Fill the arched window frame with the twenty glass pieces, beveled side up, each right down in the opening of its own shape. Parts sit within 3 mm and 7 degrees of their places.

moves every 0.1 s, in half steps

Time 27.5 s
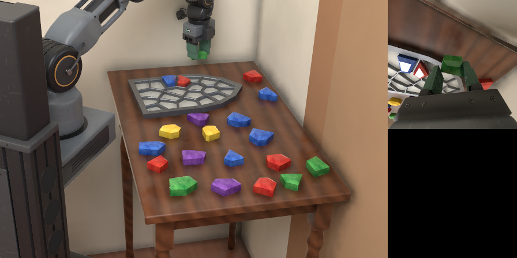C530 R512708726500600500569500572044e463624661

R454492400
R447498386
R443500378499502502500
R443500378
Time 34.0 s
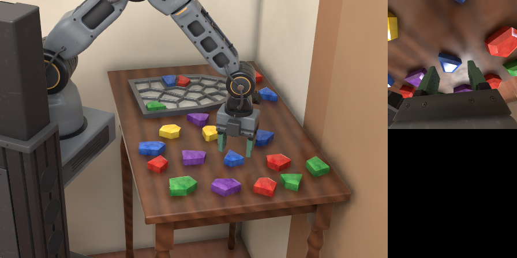C530 R534715596500600500594500465060e474605601

R499516502
R499522502
R499524502
R500520500
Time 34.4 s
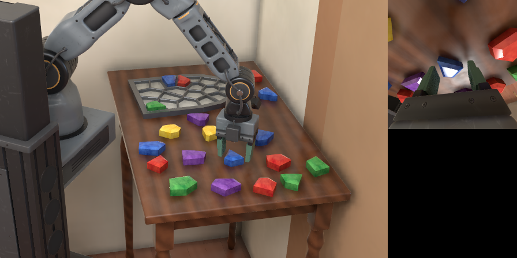C530 R534719597500600500594501465060e476607601

R500512500500502500478
hold
R500500500
hold
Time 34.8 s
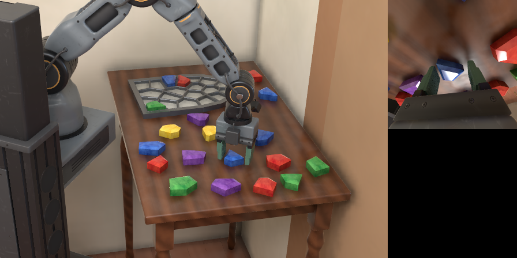C530 R534721597500600500593501464060e477607601

hold
hold
hold
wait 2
R500494500
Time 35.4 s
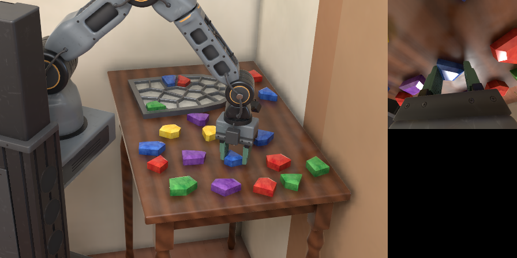C530 R534721597499600500593501464046e477607601

R500484500
R500466500
R499450502
R498442510500502500500
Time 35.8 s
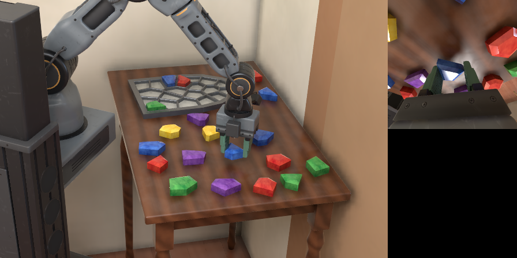C530 R534716597500600500593500464046e473604602

R498446525500508500500
R500464556500518500500
R501482585500528500500
R502494612500538500500
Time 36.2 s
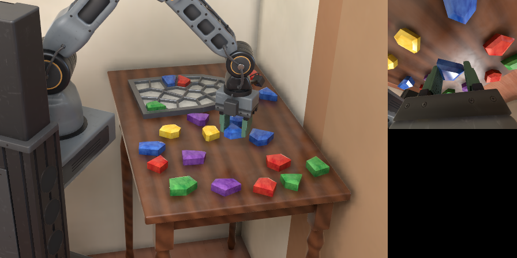C530 R534706608500600500588500453046e469600607

R503498625500542500500
R501500631502544501500
R502500633503544499500
R501500635503546499500
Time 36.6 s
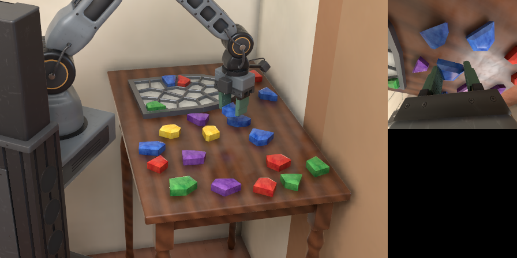C530 R534706636500600499568500427046e470602619

R501500635503546499500
R502498633503544499500
R502500633502544501500
R503508632502544501500
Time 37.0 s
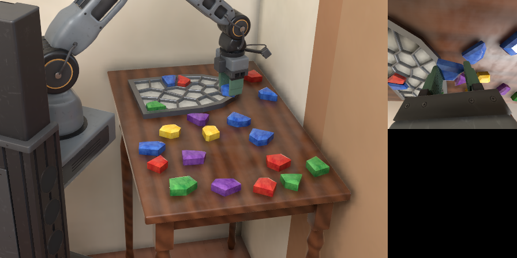C530 R534706665500600500539500408046e471608633

R504516623500542500500
R503524599501534498500
R502530572503524499500
R501524539503512499500
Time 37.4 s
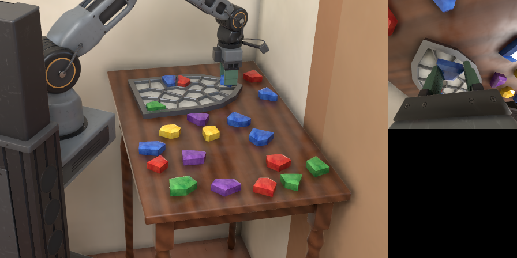C530 R534711687500600499515499401046e474618644

R502514516503506499500
hold
R502500501500500500500
R500500500
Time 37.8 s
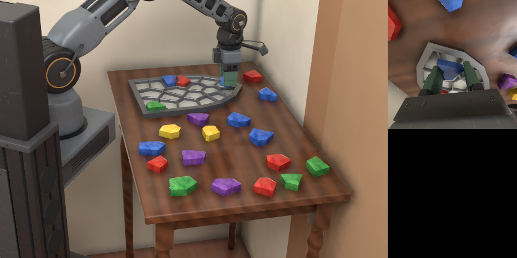C530 R534712689500600500512500401046e474620645

hold
hold
R500504500
R501508498
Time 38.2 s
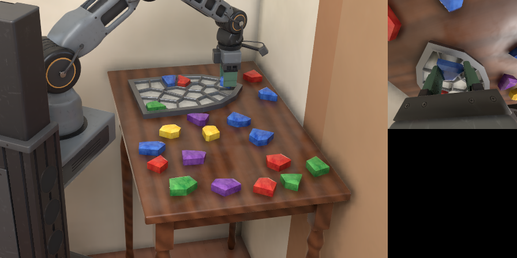C530 R534713689500600500512500401046e474620645

R501510498
R500508500
R500508500
R500508500
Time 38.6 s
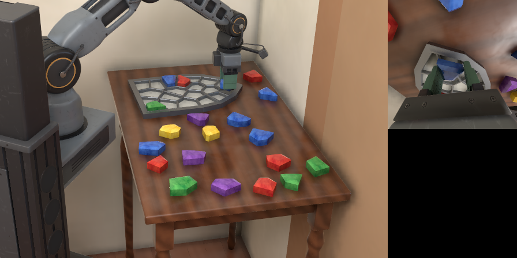C530 R534715689500600500512500401046e475621646

R500510500
R500510500
R500508500
R500508500
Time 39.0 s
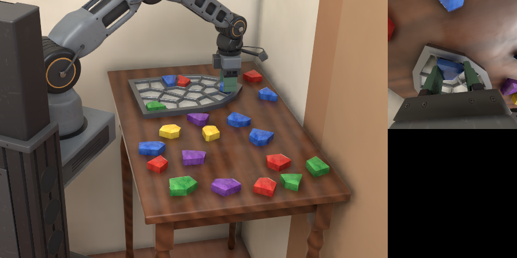C530 R534717689500600500512500401046e475622646

R500508500
R500510500
R500508500
R500506500
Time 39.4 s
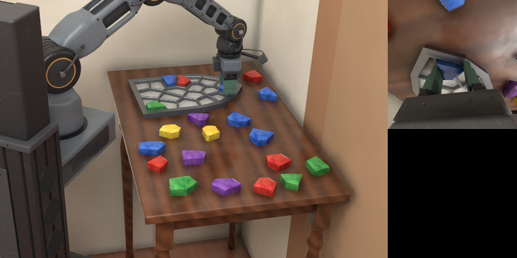C530 R534719689500600500512500401046e476623647

R500504500
R500504500500500500510
R500502500500500500505
hold
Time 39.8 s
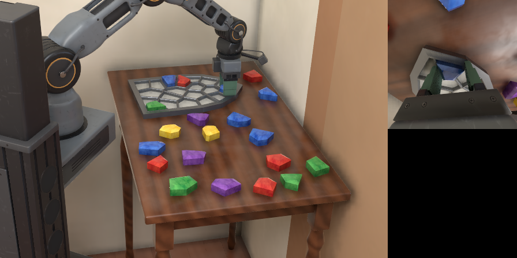C530 R534720689500600500512500401050e476624647

hold
hold
hold
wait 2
R500494500
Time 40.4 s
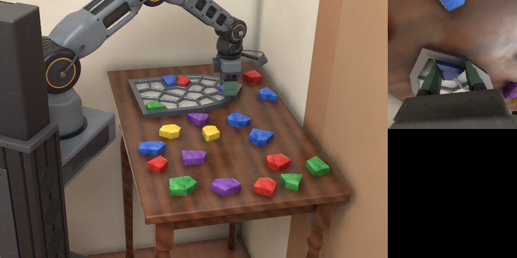C530 R534720689500600500512500401051e476624647

R500486500500500500509
R498468499
R496454494
R488450477500506500500
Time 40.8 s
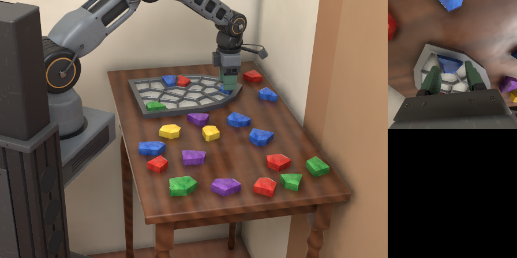C530 R534714689500600500512500401056e474620645

R479458456500514500500
R465474429500524500500
R454488404499530502500
R445496389499534502500
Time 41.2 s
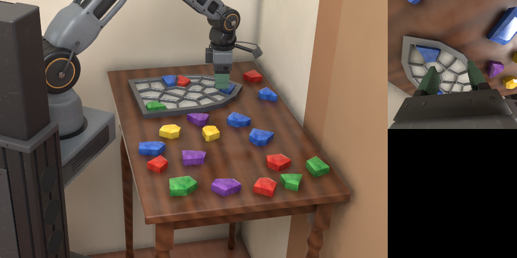C530 R527707674500600500496500400060e468607637

R440500385500536500500
R439502383500538500500
R440502381499538502500
R442502382499538502500
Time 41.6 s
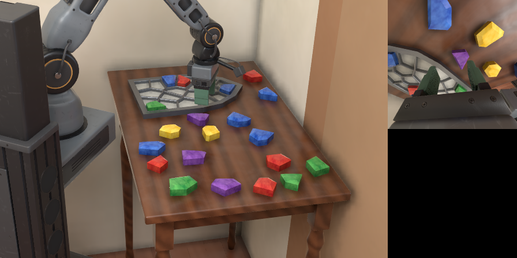C530 R515707652500600500472501404060e460596624

R442500382499538502500
R439500383500538500500
R439502383498536499500
R442502382497536501500
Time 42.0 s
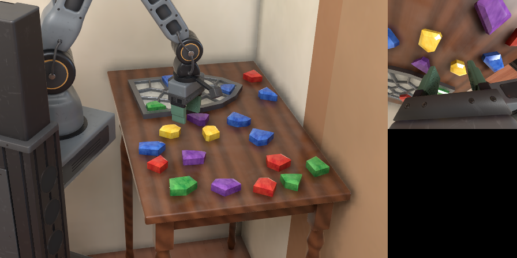C530 R501707623501600501444501417060e450589612

R442502382499538502500
R443510384499538502500
R446520392497534501500
R459528413497526501500
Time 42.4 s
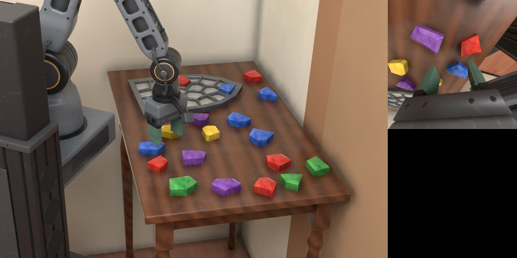C530 R489709599500600501423501436060e444587603

R470532437498520499500
R483526464498512499500
R494514484
R500506496
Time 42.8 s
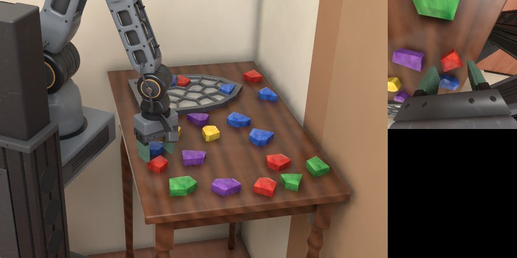C530 R484715590500600500417501444060e447588599

hold
hold
hold
R501508498
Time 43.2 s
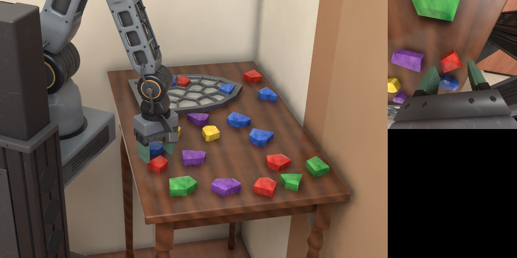C530 R484715590500600500417500443060e447588599

R503516499
R503522499
R500524500
R500518500
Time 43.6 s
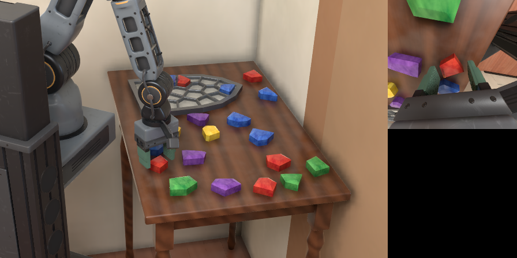C530 R484719589500600500417500444060e452591598

R500510500500500500478
R500504500
R500502500
hold
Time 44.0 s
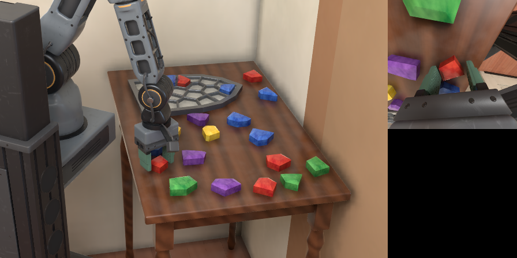C530 R485721589500600500417500444050e454591597

hold
hold
R500498500
R500492500
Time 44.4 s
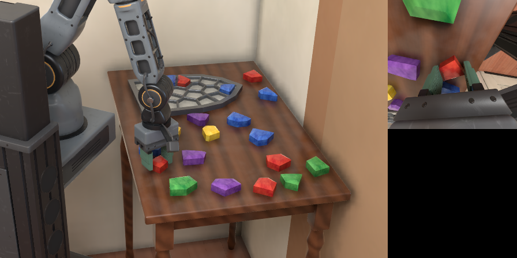C530 R485721589500600500417500444046e454591597

R500484500
R500464500
R501446503499498502500
R505442513499494502500
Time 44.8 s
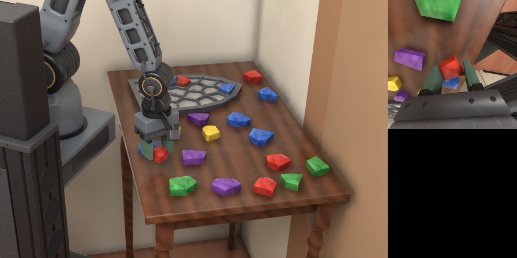C530 R485712590500600500418500443046e446588600

R513448530500486500500
R529466560500472500500
R542486590500458500500
R552496612502450501500
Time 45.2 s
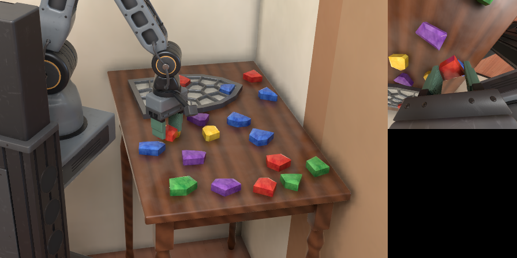C530 R492706605500600499434499425046e441586605

R557500622502444501500
R557500627502442501500
R559500627503440499500
R561500628503440499500
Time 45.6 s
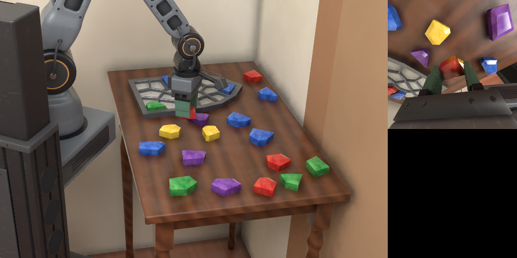C530 R504705632500600499473499404046e450590614

R561500628502442501500
R561500628502442501500
R559500627501440498500
R559502627501442498500
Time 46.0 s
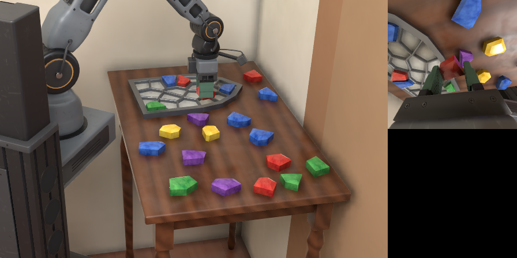C530 R517705660500600499516499401046e460597627

R557502620500444500500
R547502598502454501500
R536502574503466499500
R521508544501478498500
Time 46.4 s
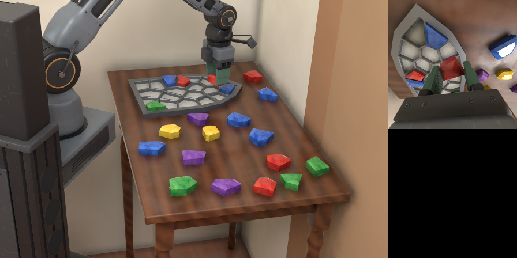C530 R526706679500600500546500411046e467607638

R509516519500490500500
R504526506
R502532501
R500526500
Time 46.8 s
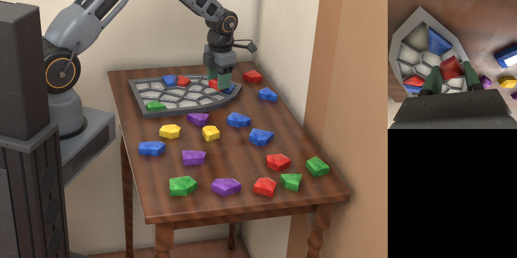C530 R526711681500600500548500412046e470611641

R500514500
hold
R500502500
hold
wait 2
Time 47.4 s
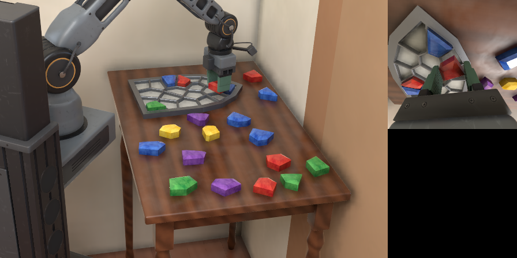C530 R526713681500600500548500412046e470612641

R501504498
R501508498
R500510500
R500510500
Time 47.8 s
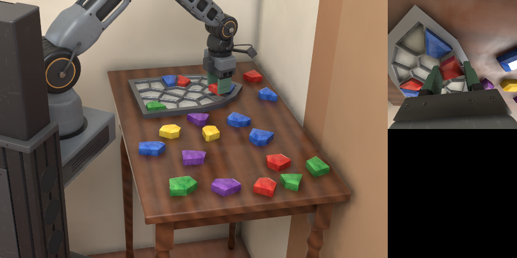C530 R526714680500600500548500412046e471613641

R500510500
R500510500
R500510500
R500510500
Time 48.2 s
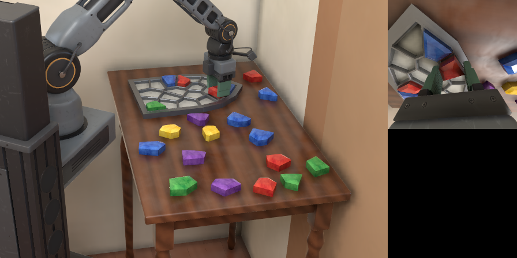C530 R526717680500600500548500412046e472614642

R500510500
R500510500
R500508500
R498508499
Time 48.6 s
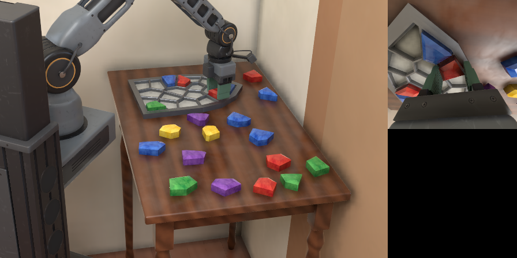C530 R526719680500600500548500412046e472615642

R498506499
R498504499500500500510
R500502500500500500505
hold
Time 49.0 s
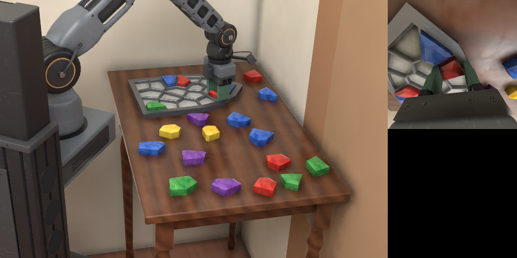C530 R526720681500600500547500412046e473615642

hold
hold
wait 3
R500494500
R498484499500500500514
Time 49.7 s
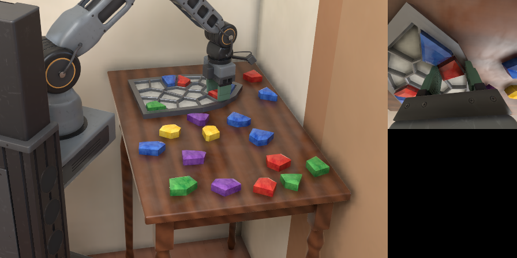C530 R526720680500600500547500412051e472615642

R497468497
R495456491500496500500
R484458476500490500500
R469466456500482500500
